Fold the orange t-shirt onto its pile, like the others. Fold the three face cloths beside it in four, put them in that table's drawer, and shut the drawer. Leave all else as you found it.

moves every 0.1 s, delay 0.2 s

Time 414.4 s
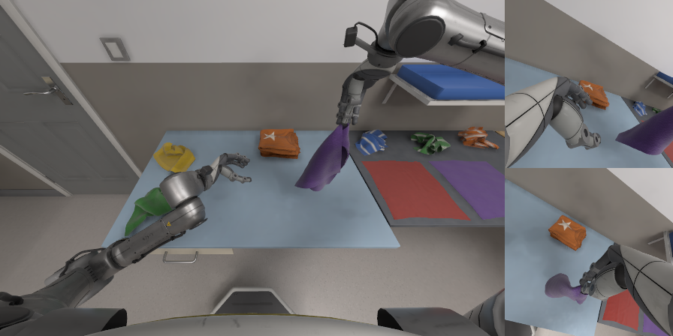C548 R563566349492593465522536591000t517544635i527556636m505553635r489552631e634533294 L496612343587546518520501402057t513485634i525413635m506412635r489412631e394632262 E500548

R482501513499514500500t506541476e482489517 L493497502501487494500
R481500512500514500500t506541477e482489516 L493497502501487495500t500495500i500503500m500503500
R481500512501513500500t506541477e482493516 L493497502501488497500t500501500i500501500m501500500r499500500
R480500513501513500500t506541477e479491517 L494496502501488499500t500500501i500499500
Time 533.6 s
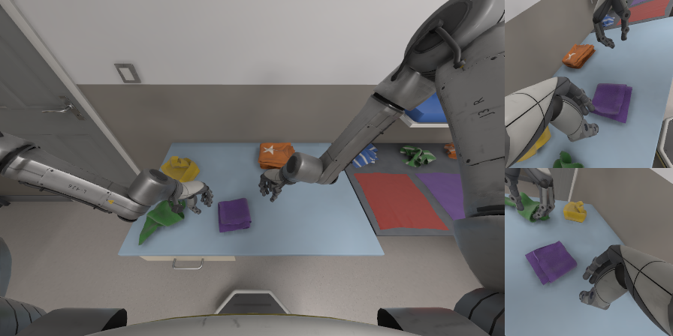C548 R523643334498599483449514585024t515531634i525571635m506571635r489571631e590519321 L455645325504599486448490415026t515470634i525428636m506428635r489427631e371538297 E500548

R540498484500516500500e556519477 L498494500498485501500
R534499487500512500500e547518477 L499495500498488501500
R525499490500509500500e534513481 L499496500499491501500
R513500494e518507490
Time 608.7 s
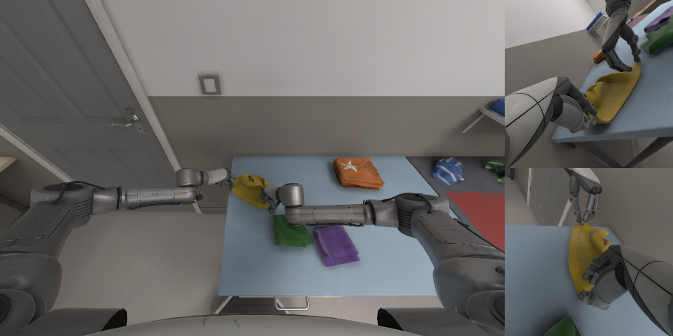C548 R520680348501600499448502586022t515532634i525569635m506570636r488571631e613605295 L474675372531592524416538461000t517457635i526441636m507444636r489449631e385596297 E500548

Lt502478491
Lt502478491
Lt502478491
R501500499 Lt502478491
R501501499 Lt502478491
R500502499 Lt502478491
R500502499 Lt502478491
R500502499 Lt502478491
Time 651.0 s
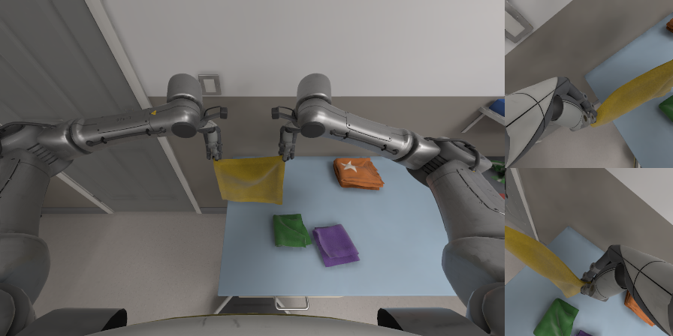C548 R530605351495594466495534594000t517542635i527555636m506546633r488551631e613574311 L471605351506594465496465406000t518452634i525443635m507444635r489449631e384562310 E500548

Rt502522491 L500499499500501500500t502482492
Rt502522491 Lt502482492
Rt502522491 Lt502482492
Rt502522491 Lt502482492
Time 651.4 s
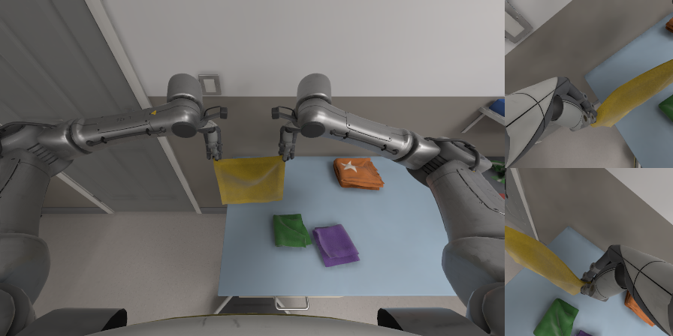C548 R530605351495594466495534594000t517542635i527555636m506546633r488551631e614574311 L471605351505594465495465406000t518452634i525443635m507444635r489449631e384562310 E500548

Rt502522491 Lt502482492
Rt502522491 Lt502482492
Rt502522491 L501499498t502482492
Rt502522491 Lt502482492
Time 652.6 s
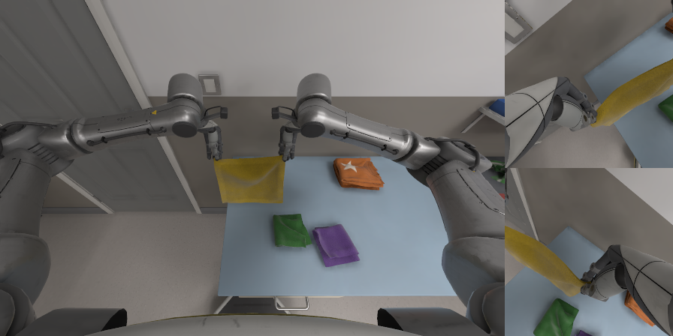C548 R530605351495594466495534594000t517542635i527555636m506546633r488551631e614574311 L471605351505594465495465406000t518452634i525443635m507444635r489449631e385562310 E500548

Rt502522491 Lt502482492
Rt502522491 Lt502482492
Rt502522491 Lt502482492
Rt502522491 Lt502482492
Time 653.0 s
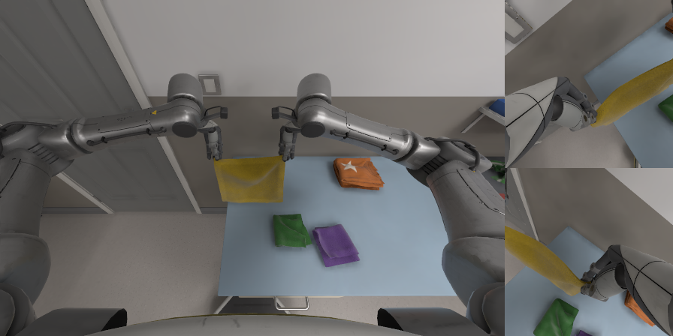C548 R530605351495594466495534594000t517542635i527555636m506546633r488551631e614574311 L471605351505594465495465406000t518452634i525443635m507444635r489449631e385562310 E500548

Rt502522491 Lt502482492
Rt502522491 Lt502482492
Rt502522491 Lt502482492
Rt502522491 Lt502482492
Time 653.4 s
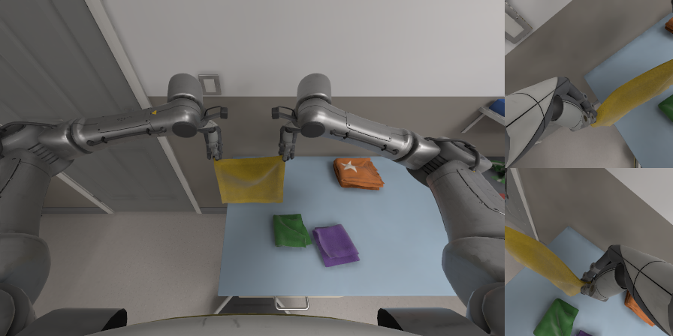C548 R530605351495594466495534594000t517542635i527555636m506546633r488551631e614574311 L471605351505594465495465406000t518452634i525443635m507444635r489449631e385562310 E500548

R500501496t502522491 L500500496t502482492
R501506491t502522491 L500502491t502482492
R502511488t502522491 L500505487t502482492e496501497
R502515486t502522491 L499509486t502482492
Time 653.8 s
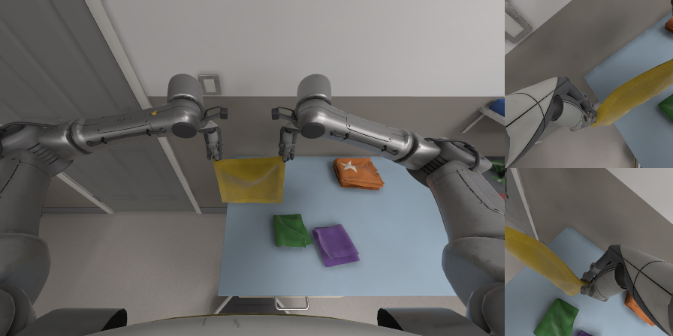C548 R530606349495594466495534594000t517542635i527555636m506546633r488551631e614575310 L471605350505594465495465406000t518452634i525443635m507444635r489449631e384563309 E500548

R502518488t502522491 L498511488501500501500t502482492
R502520492t502522491 L498514492t502482492
R502520498t502522491 L499516498t502482492
R502519504t502522491 L499518505t502482492
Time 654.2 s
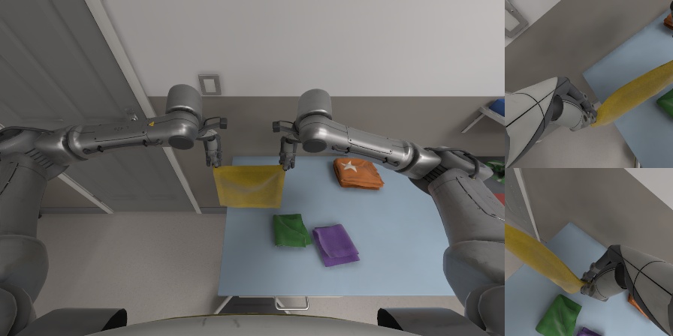C548 R531613346495594466495534594000t517542635i527555636m506546633r488551631e616579307 L470610345505594466495466406000t518452634i525443635m507444635r489449631e382565308 E500548

R501515511t502522491 L498515512t502482492
R501509518500500500500t502522491 L499510517t502482492
R500506521t502522491 L499506520t502482492
R500506521t502522491 L500505521t502482492
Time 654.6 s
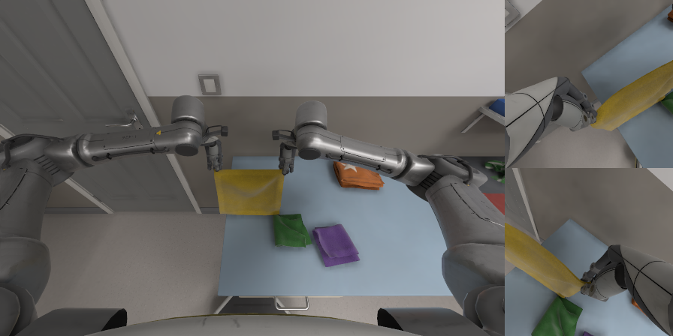C548 R532620350495594465495535594000t517542635i527555636m506546633r488551631e615583307 L470617350505594465495466406000t518452634i525443635m507444635r489449631e383569308 E500548

R500507520t502522491 L500507521t502482492
R500508519t502522491 L500508520t502482492
R501509517t502522491 L500509516t502482492
R501508512t502522491 L500508511t502482492
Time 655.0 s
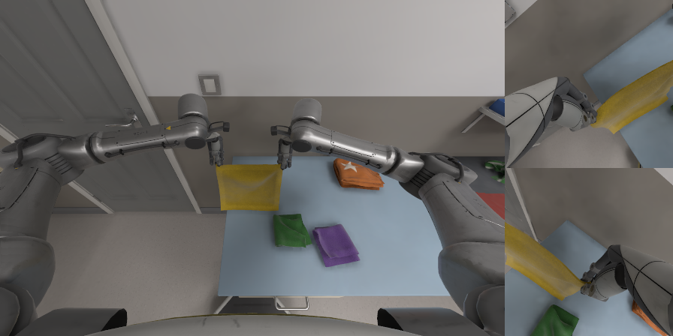C548 R531623359495593465495535594000t517542635i527555636m506546633r488551631e612583309 L470620359504594465495465406000t518452634i525443635m507444635r489449631e387570310 E500548

R500505506t502522491 L500505506t502482492
Rt502522491 Lt502482492
R500499499t502522491 Lt502482492
Rt502522491 Lt502482492
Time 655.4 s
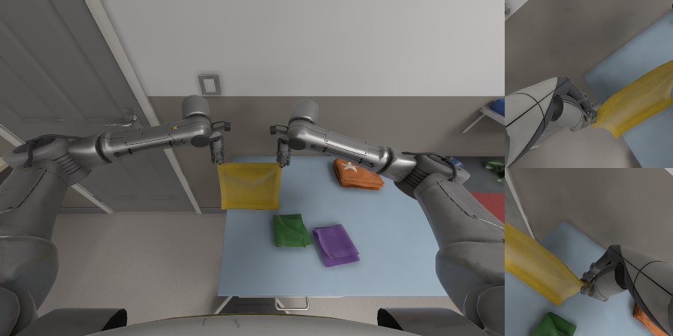C548 R532626363495594465495535594000t517542635i527555636m506546633r488551631e611584309 L470623363505594465495466406000t518452634i525443635m507444635r489449631e388572310 E500548

Rt502522491 Lt502482492
Rt502522491 Lt502482492
Rt502522491 Lt502482492
Rt502522491 Lt502482492
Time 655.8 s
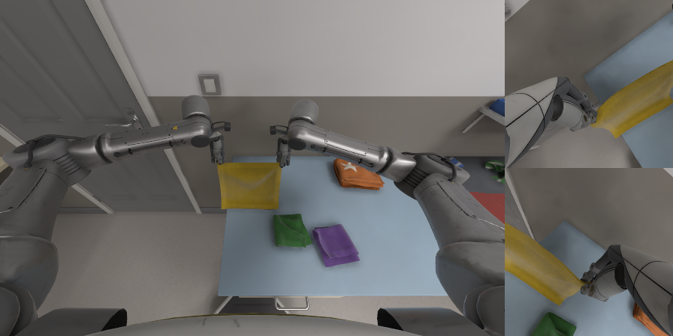C548 R532626363495594465495534594000t517542635i527555636m506546633r488551631e611584309 L470622363505594466495466406000t518452634i525443635m507444635r489449631e388572310 E500548

Rt502522491 Lt502482492
Rt502522491 Lt502482492
Rt502522491 Lt502482492
R500500499t502522491 L500500499t502482492
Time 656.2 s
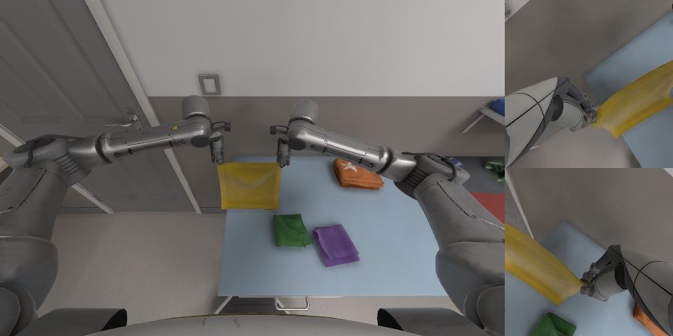C548 R532626363495594465495534594000t517542635i527555636m506546633r488551631e611584309 L470622363505594466495466406000t518452634i525443635m507444635r489449631e388572310 E500548

R500503501t502522491 L500503501t502482492
R500508503t502522491 L500508503t502482492
R500513506t502522491 L500513506t502482492
R501517508t502522491 L500517508500499499500t502482492
R501519510t502522491 L500519510t502482492
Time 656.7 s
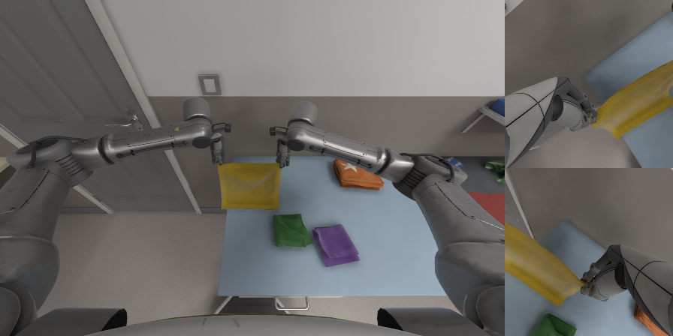C548 R532629365495594465495535594000t517542635i527555636m506546633r488551631e610586309 L470626365505594466495466406000t518452634i525443635m507444635r489449631e389573311 E500548

R500519510t502522491 L500520510t502482492
R500519510502500500500t502522491 L500519510502500500500t502482492
R500519511t502522491 L500519510t502482492
R500518511502500501500t502522491 L500518510502500500500t502482492
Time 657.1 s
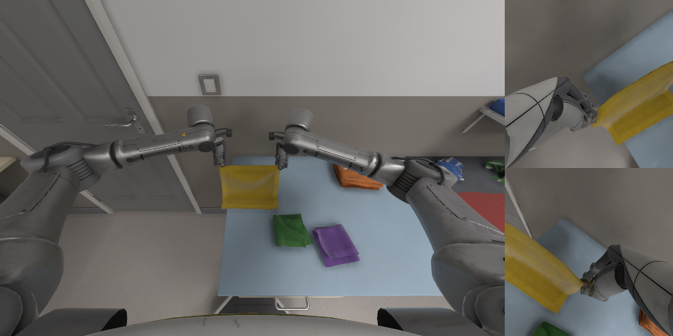C548 R532637369495594465495535594000t517542635i527555636m506546633r488551631e608588309 L470633369506594466495466406000t518452634i525443635m507444635r489449631e391577311 E500548

R500518511503500501500t502522491 L500518511503500500500t502482492e507509501
R500519511505500500500t502522491 L499518512505500500500t502482492e507509501
R500519511506500500500t502522491 L500519512506500500500t502482492e506511499
R500517505508500500500t502522491 L500517505508500499500t502482492
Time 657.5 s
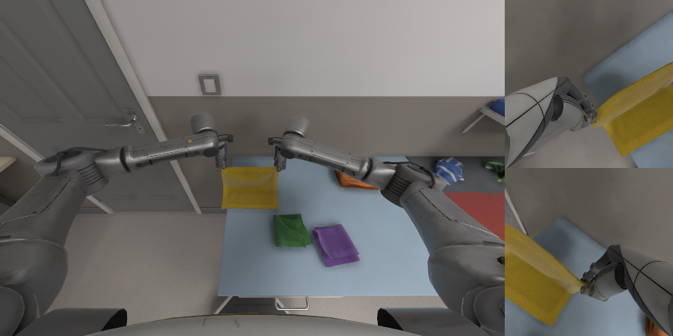C548 R532646375495595469495531595000t517542635i527555636m506546633r488551631e605593308 L470643375505595470495470405000t518452634i525443635m507444635r489449631e394582311 E500548

R501514498510500501500t502522491 L499515497510500499500t502482492
R501510487512500501500t502522491 L499513486512500499500t502482492
R501509479513501501500t502522491e514516480 L499511477512500499500t502482492
R500510476513500501500t502522491 L500511474512500499500t502482492
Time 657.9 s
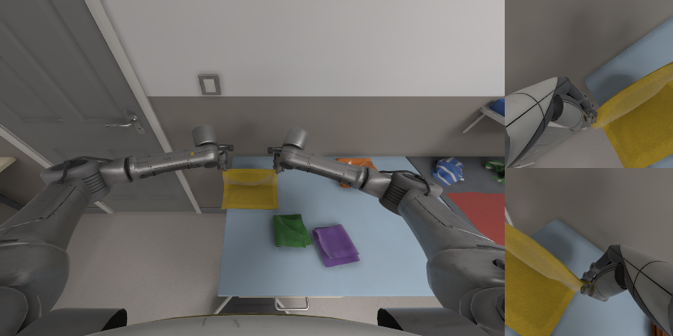C548 R532653376494598480494520598000t517543635i527556636m506546633r488551631e605597305 L469649376506598480495481402000t518452634i525443635m507444635r489449631e393587308 E500548

R500510477512500501500t502522491 L500511476512500500500t502482492
R501512479511500501500t502522491 L500513478512500500500t502482492
R501512480511500501500t502522491 L500514478512500499500t502482492
R500513480511500501500t502522491 L499514479511500499500t502483492
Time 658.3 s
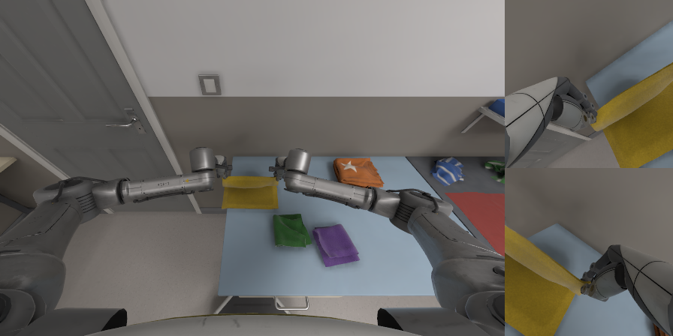C548 R532658367493600500495500600000t517543635i527556636m506546633r488551631e612607293 L469655366507600500495501400000t518452634i525443635m507444635r489449631e386598297 E500548

R500514480511500501500t502522491 L499515479511500499500t502483492e495520478
R500512484509500500500t502522491 L500513483509500499500t502483492
R500509488507500500500t502522491 L500510487507500500500t502483493
R500506493t502522491 L500506493t502482493
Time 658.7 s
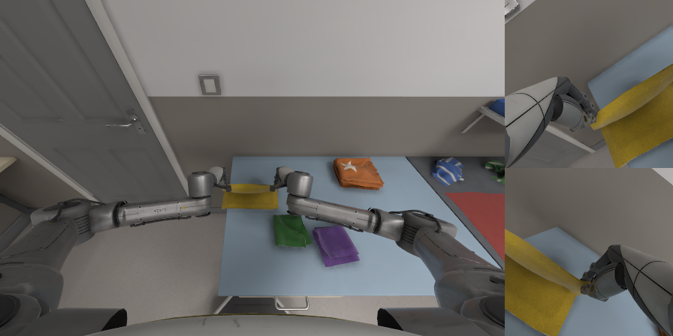C548 R532662361492599514495486599000t517543635i527556636m506546633r488551631e614614285 L469660360508599514495515401000t518452633i525443635m507445635r489449631e384605289 E500548

Rt502522491 Lt502482493
Rt502522491 Lt502482493
Rt502522491 Lt502483492
Rt502522491 Lt502483492
